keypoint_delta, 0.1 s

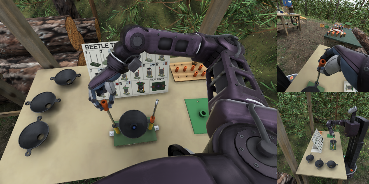R -99 332 169, 3 86 -51, -99 -3 -12, 10, tips 12 26 104, 19 48 105, 5 51 105, -8 36 47, -18 35 43. Base. Camera 631, 0 84 55, 100 0 0

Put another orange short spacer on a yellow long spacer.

R499505500489500499510501501t500508498i499497499m500495498r500500500l500500500 B500500500
